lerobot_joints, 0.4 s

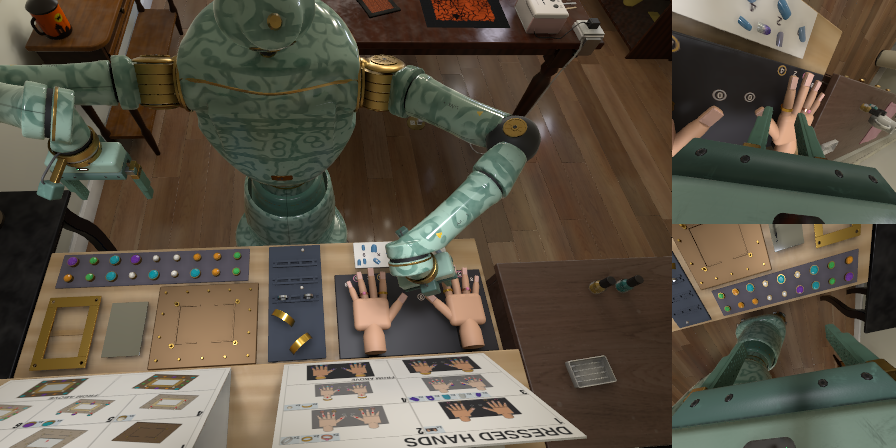R joints 141 70 -93 128 -110 134 -167, 367 -294 1045, 0 0 -100, 0 -100 0, 110. L joints 125 47 -122 106 123 -119 100, 511 360 874, -3 52 -86, -7 85 52, 32. Torso joints 204. Base. Camera 784 75 1682, -47 7 -88, 5 100 5
{"right_j1.pos": 141.1, "right_j2.pos": 69.9, "right_j3.pos": -93.1, "right_j4.pos": 128.5, "right_j5.pos": -109.9, "right_j6.pos": 134.5, "right_j7.pos": -167.4, "right_grip.pos": 100, "left_j1.pos": 124.8, "left_j2.pos": 47.3, "left_j3.pos": -122.2, "left_j4.pos": 105.9, "left_j5.pos": 123.1, "left_j6.pos": -119.4, "left_j7.pos": 100.2, "left_grip.pos": 29, "t1.pos": 204.1, "forward.pos": 0.0, "left.pos": 0.0, "turn_left.pos": 0.0}

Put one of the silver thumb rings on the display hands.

{"right_j1.pos": 141.1, "right_j2.pos": 70.0, "right_j3.pos": -93.1, "right_j4.pos": 128.5, "right_j5.pos": -109.9, "right_j6.pos": 134.4, "right_j7.pos": -167.4, "right_grip.pos": 100, "left_j1.pos": 123.5, "left_j2.pos": 41.8, "left_j3.pos": -114.8, "left_j4.pos": 107.2, "left_j5.pos": 128.8, "left_j6.pos": -111.8, "left_j7.pos": 101.7, "left_grip.pos": 29, "t1.pos": 204.4, "forward.pos": 0.0, "left.pos": -0.1, "turn_left.pos": 0.0}
